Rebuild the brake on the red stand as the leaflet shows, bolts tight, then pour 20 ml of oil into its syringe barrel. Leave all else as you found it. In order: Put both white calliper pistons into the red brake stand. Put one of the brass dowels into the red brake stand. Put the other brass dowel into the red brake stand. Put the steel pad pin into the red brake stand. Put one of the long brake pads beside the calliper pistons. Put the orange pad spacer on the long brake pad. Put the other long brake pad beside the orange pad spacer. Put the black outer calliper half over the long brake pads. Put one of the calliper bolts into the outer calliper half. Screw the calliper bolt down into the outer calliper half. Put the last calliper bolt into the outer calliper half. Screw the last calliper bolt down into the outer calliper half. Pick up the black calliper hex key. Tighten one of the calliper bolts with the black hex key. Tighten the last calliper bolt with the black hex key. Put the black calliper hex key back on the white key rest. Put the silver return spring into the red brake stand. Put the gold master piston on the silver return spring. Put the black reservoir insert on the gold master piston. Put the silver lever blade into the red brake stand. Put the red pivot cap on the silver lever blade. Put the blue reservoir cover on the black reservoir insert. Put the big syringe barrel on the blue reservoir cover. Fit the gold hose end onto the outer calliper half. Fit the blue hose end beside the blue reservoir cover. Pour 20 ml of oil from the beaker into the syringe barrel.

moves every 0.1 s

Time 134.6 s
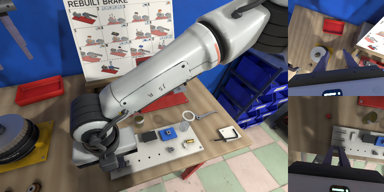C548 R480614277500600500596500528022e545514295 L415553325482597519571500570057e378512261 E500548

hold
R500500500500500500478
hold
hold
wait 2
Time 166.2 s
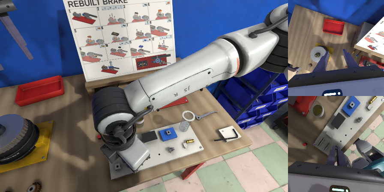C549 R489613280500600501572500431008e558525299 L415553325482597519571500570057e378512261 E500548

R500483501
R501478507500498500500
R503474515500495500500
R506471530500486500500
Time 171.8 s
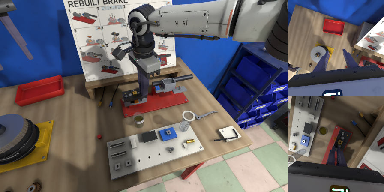C548 R501600341500600500450500587008e561520298 L415553325482597519571500570057e378512262 E500548

R500501500500550500500
R500501500500531500500
R500501500500511500500
hold
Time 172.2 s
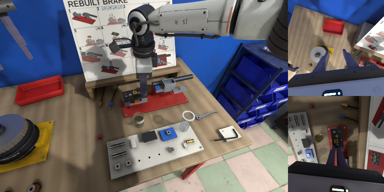C548 R501600341500600500496500600008e560519298 L415553325482597519571500570057e378512262 E500548

hold
R500501500500496500510
R500501500500490500508
R500501500500473500500
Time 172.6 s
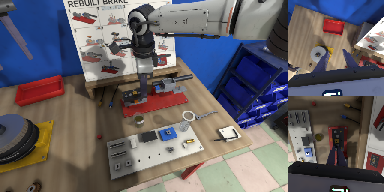C548 R501600341500600500485500599016e561519298 L415553325482597519571500570057e378512262 E500548

R500501500500456500500
R500499500500448500500
R501499500500447500500
R500499500500447500500
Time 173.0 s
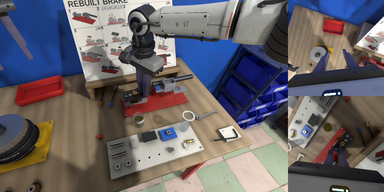C548 R501600341500600500420500560016e562522298 L415553325482597519571500570057e378512262 E500548

R500500500500446500500
R500500500500446500500
R500500500500447500500
R500500500500447500500
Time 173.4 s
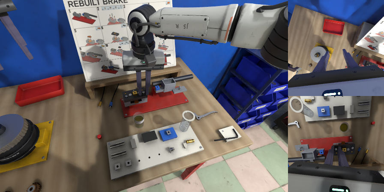C549 R501600341500600500400500494016e562524299 L415553325482597519571500570057e378512261 E500548

R500500500500447500500
R500500500500447500500
R500500501500447500500
R500500500500447501500e501501501
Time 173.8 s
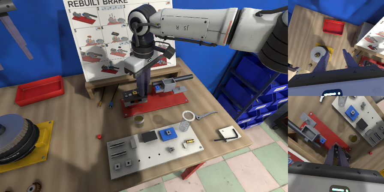C549 R501600341500600500443500418016e563526299 L415553325482597519571500570057e378512261 E500548

R500500500500447500500
R500500500500446500500
R499500500500446500500
R500500500500447500500
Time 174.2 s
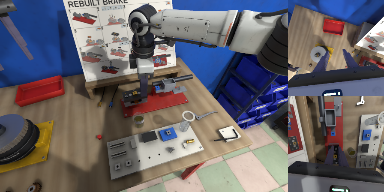C549 R501600341500600500521500402016e563527299 L415553325482597519571500570057e378512261 E500548

R500500500500447500500
R500500500500447500500
R500500500500447500500
R500500499500447500500
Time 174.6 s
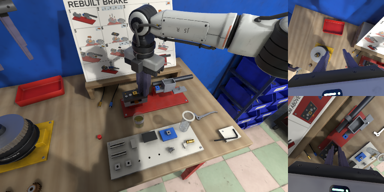C549 R501601341499600500585500447016e564529299 L415553325482597519571500570057e378512261 E500548

R500500500500447500500
R500500500500446500500
R500501500500450500500
R500501500500469500500
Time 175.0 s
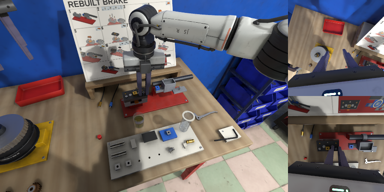C549 R501601341499600499598501518016e564531300 L415553325482597519571500570057e378512261 E500548

hold
R500499500
hold
R500500500500500499484
R500500500500503500500
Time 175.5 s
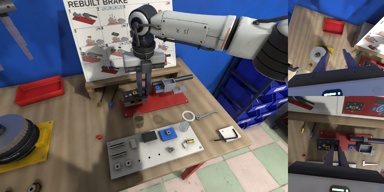C548 R501601341500600499598500522016e563531300 L415553325482597519571500570057e378512261 E500548

R500500500500509500500
R500500500500527500500
R500500500500544500500
R500500500500552500500e501494499
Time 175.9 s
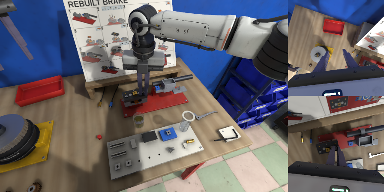C549 R501601341499600500599500484009e564530300 L415553325482597519571500570057e378512261 E500548

R500500500500554500500
R500500500500554500500
R500500500500554500500
R501500500500554500500
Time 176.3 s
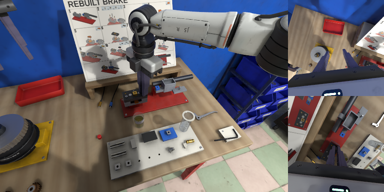C549 R501600341499600500556500417009e564528299 L415553325482597519571500570057e378512261 E500548

R501500500500554500500
R501500500500554500500
R501500500500554500500
R501500500500555500500
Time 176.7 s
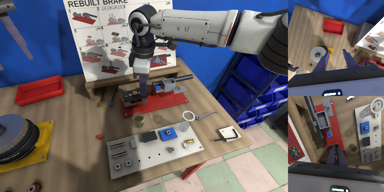C549 R501601341500600501477500403009e564527299 L415553325482597519571500570057e378512261 E500548

R501500500500555500500
R501500500500554500500e498492499
R501500500500554500500
R501500499500554500500
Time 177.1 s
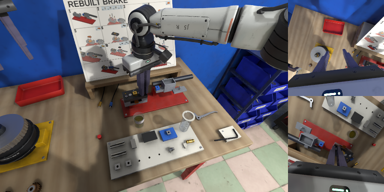C548 R501601341500600501413500450009e563525299 L415553325482597519571500570057e378512261 E500548

R501500499500554500500
R500500499499554500500
R500499499499554500500
R500499499500554500500
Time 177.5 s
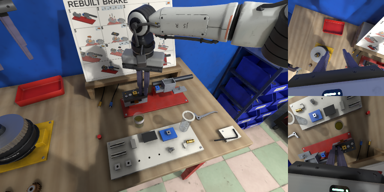C549 R501601341500600500402500519009e562523299 L415553325482597519571500570057e378512261 E500548

R500499499500554500500
R500499499500554500500
R500499499500554500500
R500499499500554500500
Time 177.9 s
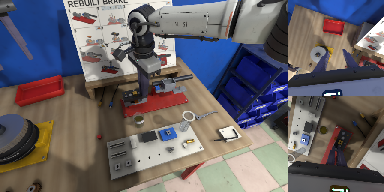C549 R501601341501600500447500585009e561521298 L415553325482597519571500570057e378512261 E500548

R500499500500551500500
R500499500500532500500
hold
hold
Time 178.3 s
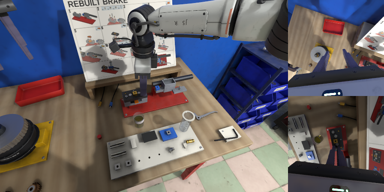C549 R501601341501600500503500600009e561520298 L415553325482597519571500570057e378512261 E500548

hold
hold
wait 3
R500498500500497500510
R500498500500491500507
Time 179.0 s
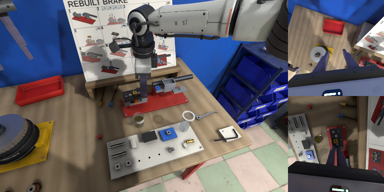C549 R501601341501600500501500600009e561520298 L415553325482597519571500570057e378512261 E500548

R500498500500474500500
R500499500500456500500e501501500
R500499500500447500500
R500500499500446500500
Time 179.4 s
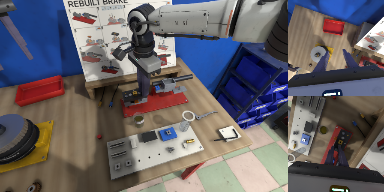C548 R501600341501600500439500579016e561520298 L415553325482597519571500570057e378512262 E500548

R500501499500446500500
R500501500500445500500
R500501500500445500500
R500500500500446500500
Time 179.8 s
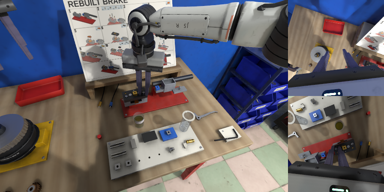C549 R501600341500600500400500508016e562523299 L415553325482597519571500570057e378512261 E500548

R500500500500446500500
R500500500500446500500
R500500500500446500500
R500500500500446500500
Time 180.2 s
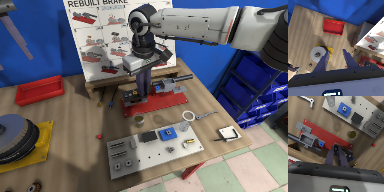C549 R501600341500600501426500433016e563526299 L415553325482597519571500570057e378512261 E500548

R500500500500446500500
R500501500500445500500
R500500500500445500500
R500500500500446500500
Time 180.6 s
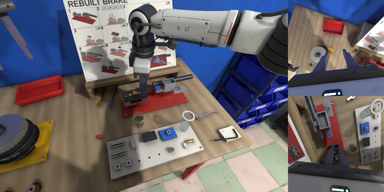C549 R501600341500600500489500401016e564528299 L415553325482597519571500570057e378512261 E500548

R500500500500446500500
R500500500500446500500
R500500500500446500500e499499500
R500500500500446500500
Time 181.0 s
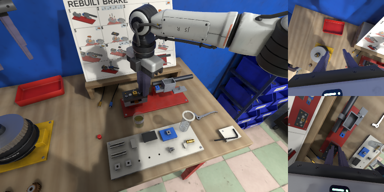C549 R501600341499600500572500431016e564529299 L415553325482597519571500570057e378512261 E500548

R499500500500445500500
R500500499500445500500
R500500499500446500500
R500500500500450500500
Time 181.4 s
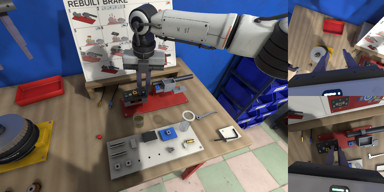C549 R501600341499600499600501496016e564530300 L415553325482597519571500570057e378512261 E500548

R500500501500468499500
hold
R500500500
hold
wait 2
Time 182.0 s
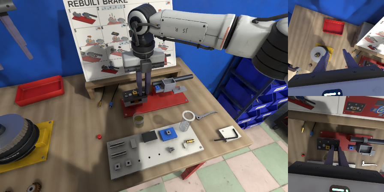C549 R501600341500600499597500524016e563530300 L415553325482597519571500570057e378512261 E500548

R500501500
hold
hold
hold
R500500499500503501484
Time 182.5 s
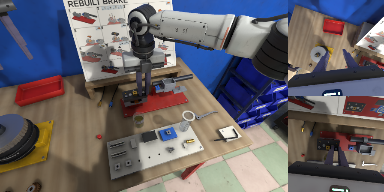C549 R501600341500600499597500523016e563530300 L415553325482597519571500570057e378512261 E500548

R500500499500509501500
R500500500500526500500
R500500500500544500500
R500500501500553500500
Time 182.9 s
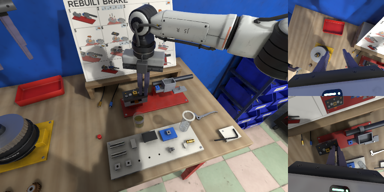C549 R501600341499600500597501475008e564530300 L415553325482597519571500570057e378512261 E500548

R500500501500554500500
R501500501500554499500
R501500500500555499500
R501500500500555500500e501492499
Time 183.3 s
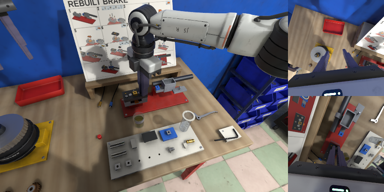C549 R501600341500600500556500417008e564529299 L415553325482597519571500570057e378512261 E500548

R501500500500554500500
R501500500500554500500
R501500500500554499500
R501500500500554499500
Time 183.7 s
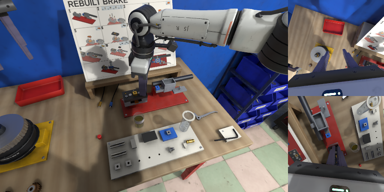C549 R500601341500600500468500405008e563527299 L415553325482597519571500570057e378512261 E500548

R501500499500555500500
R501500499500555500500
R501500499500554500500
R501500499499554500500
